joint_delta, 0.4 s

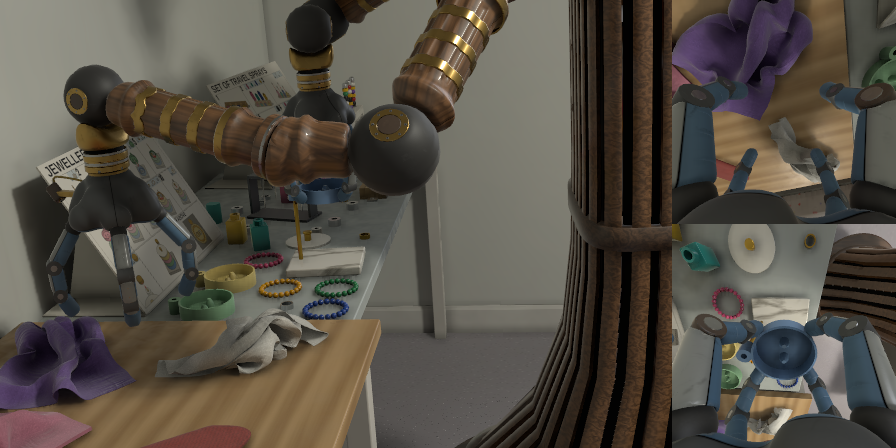R joints 27 65 -102 125 63 -95 -37, 432 30 152, 0 0 -100, -73 69 0, 85, tips 0 -52 178, 52 0 178, 0 52 178, -52 0 178. L joints 67 50 -75 95 49 -104 130, 656 452 122, 0 0 -100, 38 -92 0, 137, tips 0 78 179, 78 0 179, 0 -78 179, -78 0 179. Torso joints 414. Base. Camera 173 1620 566, 14 -95 -29, -99 -12 -9

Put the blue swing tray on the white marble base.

R508475455470454533482485t500527490i462499485m500462484r538499485 L500500500500500500500501t500500500i500500500m500500500r500500500 B500500500
